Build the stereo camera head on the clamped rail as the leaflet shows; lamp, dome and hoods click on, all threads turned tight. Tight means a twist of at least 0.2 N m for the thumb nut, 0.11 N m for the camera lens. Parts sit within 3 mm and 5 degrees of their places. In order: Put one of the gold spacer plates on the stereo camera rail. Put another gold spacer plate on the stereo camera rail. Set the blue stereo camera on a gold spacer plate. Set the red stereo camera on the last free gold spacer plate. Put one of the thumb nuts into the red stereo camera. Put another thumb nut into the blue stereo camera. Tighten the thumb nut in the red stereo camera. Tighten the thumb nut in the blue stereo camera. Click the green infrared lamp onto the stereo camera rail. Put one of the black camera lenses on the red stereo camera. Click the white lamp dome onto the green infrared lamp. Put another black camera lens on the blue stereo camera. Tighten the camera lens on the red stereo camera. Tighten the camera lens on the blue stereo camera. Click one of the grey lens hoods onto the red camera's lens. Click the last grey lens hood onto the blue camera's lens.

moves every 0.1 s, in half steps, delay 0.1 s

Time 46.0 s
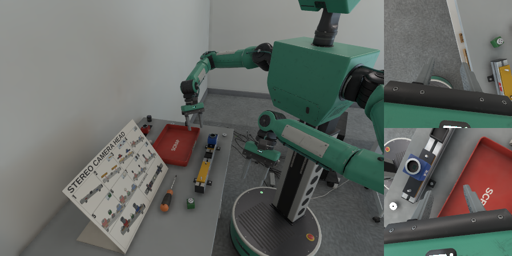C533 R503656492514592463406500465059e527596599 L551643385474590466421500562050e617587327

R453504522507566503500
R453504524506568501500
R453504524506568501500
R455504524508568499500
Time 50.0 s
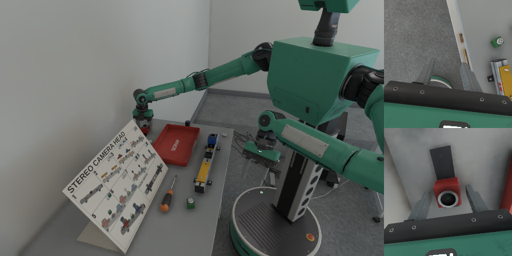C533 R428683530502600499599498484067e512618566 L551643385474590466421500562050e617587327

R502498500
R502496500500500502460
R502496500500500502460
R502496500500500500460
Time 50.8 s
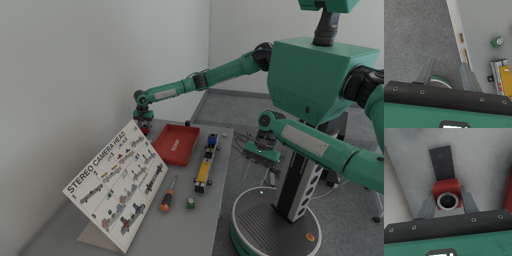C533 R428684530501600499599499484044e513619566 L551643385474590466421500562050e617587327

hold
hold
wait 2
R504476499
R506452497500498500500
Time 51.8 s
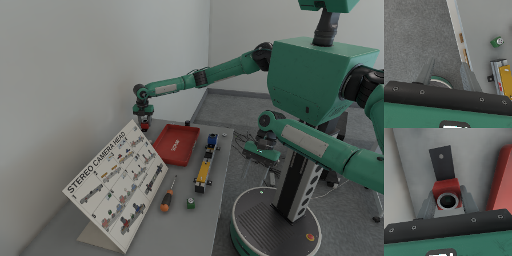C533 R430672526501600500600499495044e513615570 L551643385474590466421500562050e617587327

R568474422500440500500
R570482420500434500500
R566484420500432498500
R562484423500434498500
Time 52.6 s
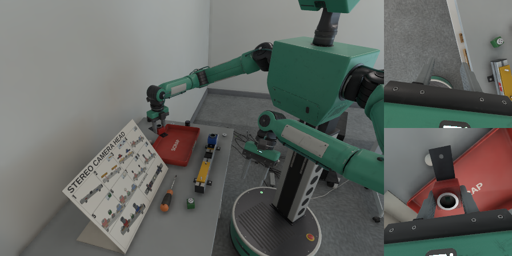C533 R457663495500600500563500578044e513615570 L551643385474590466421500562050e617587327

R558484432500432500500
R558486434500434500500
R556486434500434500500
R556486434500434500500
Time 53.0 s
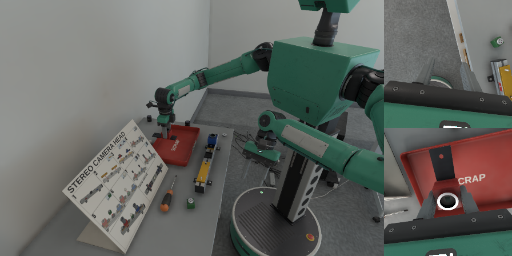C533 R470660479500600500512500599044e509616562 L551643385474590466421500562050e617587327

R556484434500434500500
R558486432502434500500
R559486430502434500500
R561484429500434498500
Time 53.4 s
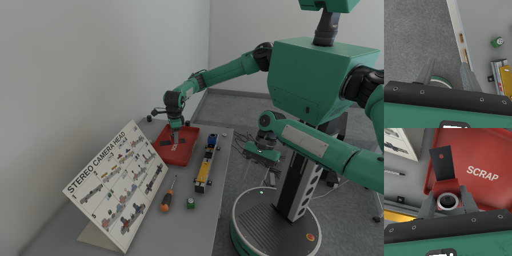C533 R480658467500600500469500595044e507617555 L551643385474590466421500562050e617587327

R563484429500434498500
R565484427500436500500
R566484422500436500500
R566490422500438498500e480480426
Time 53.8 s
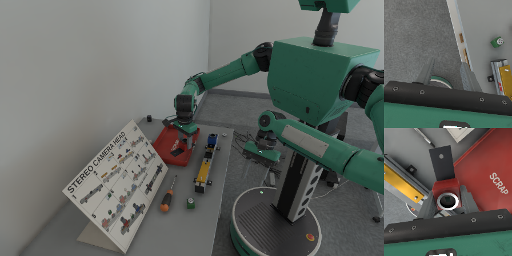C533 R495655449500600500423500564044e503617538 L551643385474590466421500562050e617587327

R565506427500444498500e484480430
R556522434500452500500
R534538462500468500500
R512544488498482500500
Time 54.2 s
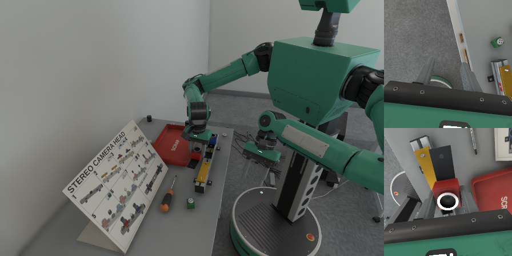C533 R507657436501600501405501533044e501615527 L551643385474590466421500562050e617587327

R502530502498492500500
hold
R500498502500500500500
hold
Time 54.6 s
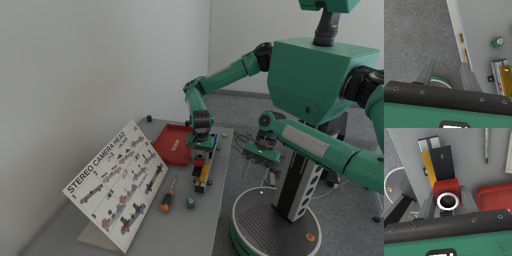C533 R508663434501600500403501524044e502617526 L551643385474590466421500562050e617587327

R502498502
R514500500
R524502498
R526502496
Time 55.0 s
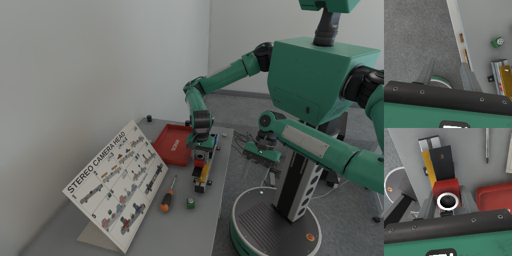C533 R510663434501600500403501524044e503618526 L551643385474590466421500562050e617587327

R522502496
R516506497
R508508501
R502510502
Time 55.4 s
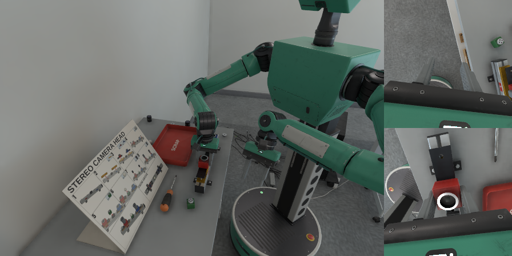C533 R514665433501600500403501524044e503619525 L551643385474590466421500562050e617587327

R500510502
R500516502
R502518502
R502512502
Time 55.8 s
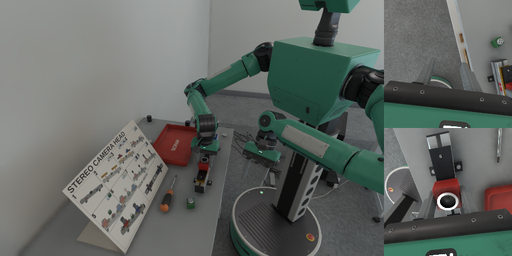C533 R514668433501600500403501524044e504620525 L551643385474590466421500562050e617587327

hold
hold
R500500502500500500515
hold
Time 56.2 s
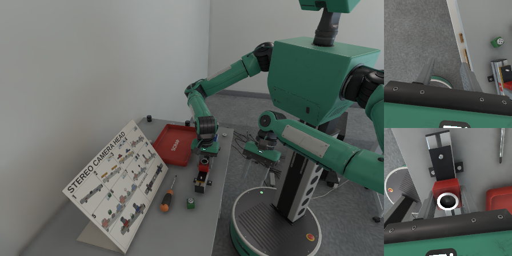C533 R514669433501600500403501524044e504620525 L551643385474590466421500562050e617587327

hold
hold
R502488500
R502470500
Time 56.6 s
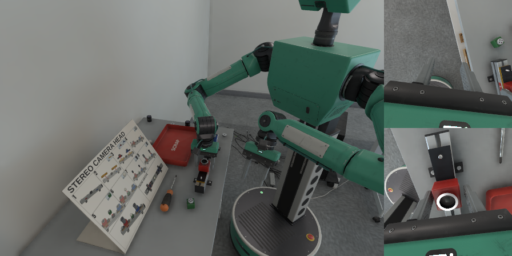C533 R514670433502600500403502524059e504621526 L551643385474590466421500562050e617587327

R495448495492498501500
R484432486481494505500
R472424478467490507500
R465422469453486510500
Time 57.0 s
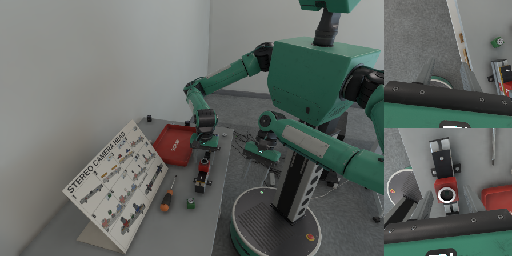C533 R512660431500600494403501522059e502617527 L551643385474590466421500562050e617587327

R465432469453486510500
R470444477463488508500
R481462485476492504500
R493484493
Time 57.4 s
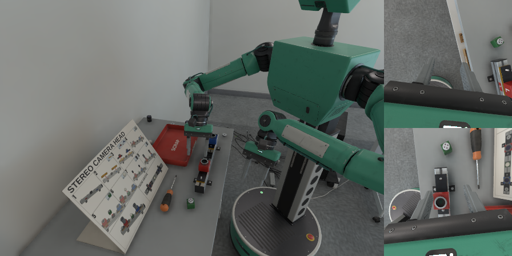C533 R504646425496593463401501513059e502614536 L551643385474590466421500562050e617587327

R500496498
hold
hold
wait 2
R503500504
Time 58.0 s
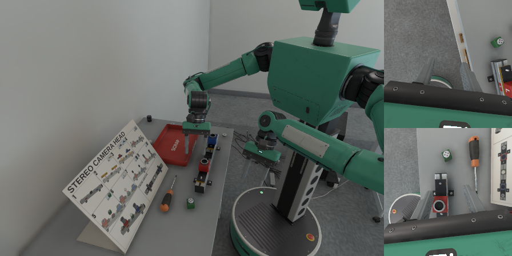C533 R503644424496591459401501511059e502614537 L551643385474590466421500562050e617587327

hold
hold
hold
B500500498
B500500490
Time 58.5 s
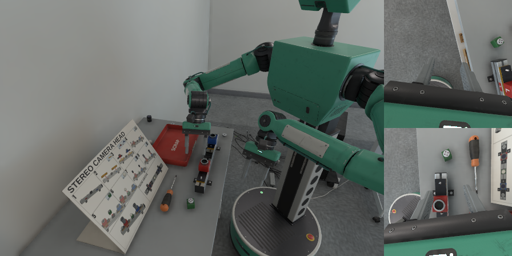C533 R503644424496591459401501511059e502614538 L551643385474590466421500562050e617587327

B500500478
R503498504498500500500 B500500467
B500500456
B500500446
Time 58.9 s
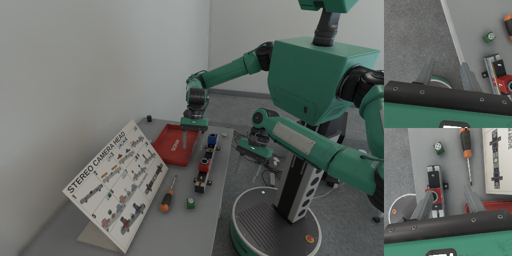C533 R500644435493591459402501519059e506614546 L544643392471590468426500568050e608587329

B500500437
B500501431
B500501426
R502498500 B500500421
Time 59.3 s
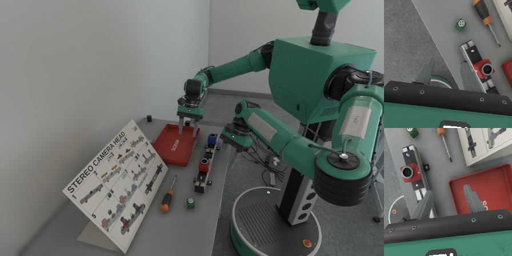C533 R493644462485591461407501537059e519615569 L529643411466590474440500580050e582587337

B500500421
B500500421
B500500424
B500500426
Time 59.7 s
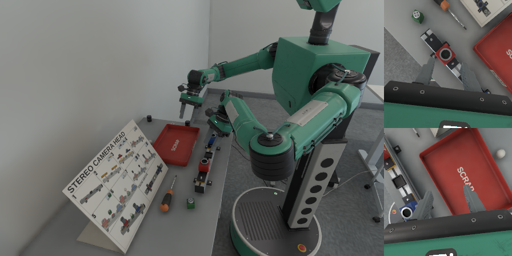C533 R493644496477591465418501558059e543615594 L516643439461590483461500592050e549587354

B500501432
B500501440
B500500449
B500500458
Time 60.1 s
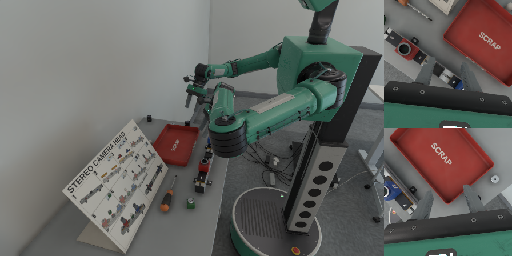C533 R499644526470591471432501574059e572615613 L510643465458590492481500598050e522587379

B500500469
B500500481
hold
hold
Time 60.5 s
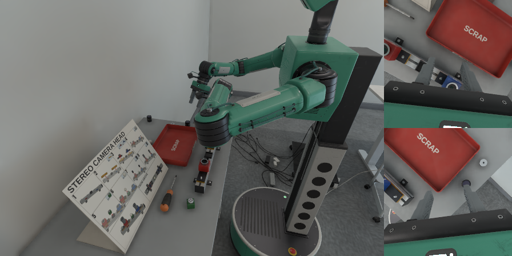C533 R502644535468591473437501578059e581615617 L509643474457590494487500599050e516587386

R500500498500498500500 L504500501 B500500500
R485514505504490497500 L519508519501498496500
R468530513507480493500 L537516541501498492500
R452544518512468488500 L552524560502496488500
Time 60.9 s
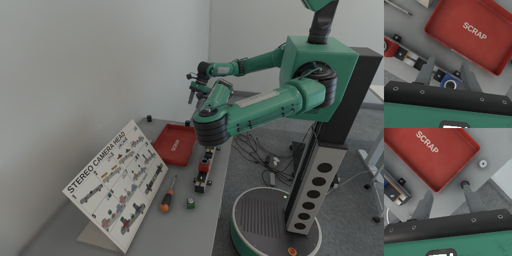C533 R500646536471592473433501574059e580615617 L511645476459591494486500599050e515588388

R443552523516456485489 L562530571503494483497
R443554523520450487500 L567534576503492479500e486536587
R445550523522448488500 L569532578504492477500e493540584
R445548523525446490500 L571532578506494477500e500544577
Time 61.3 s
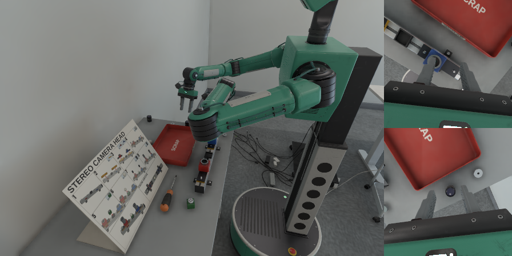C533 R488658540489597477413501549048e570612609 L524651492472596494482501598047e511596405

R441550526525446492500 L571532578506494477500
R441550526523450494500 L569534576506492477500
R441546524522456496500 L567538574507492479500
R451538520518466499500 L559548563505494481500
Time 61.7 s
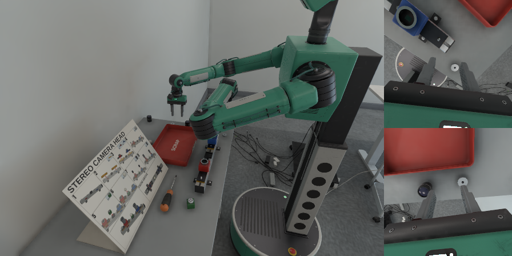C533 R475669545501600491401502512048e558608596 L538659509489599497476500597047e512606422

R464526514512478502500 L549558551505494483500
R483514507506488501500 L529560530504496489500
L512550510503498495500
R500498500502500502500 L502528500
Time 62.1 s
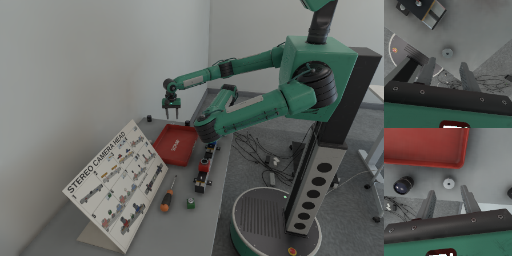C533 R468675548502600498400502498048e552606586 L546671518499600500473500596047e517616431

L502510498
hold
hold
L502518498
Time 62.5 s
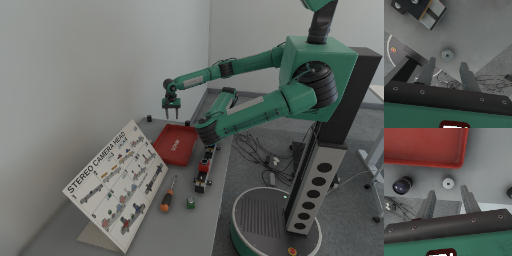C533 R468675548502600499400502498048e552606586 L546674518500600500472500596047e518618431

L501538496
L501544496
L500536498
L500530498
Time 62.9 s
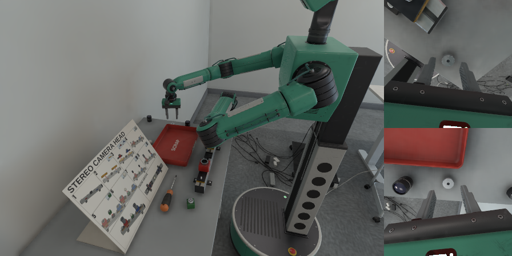C533 R468675548502600499400502498048e552606586 L546682517500600500472500596047e520622430

L502524500
L504512499
hold
L502498498
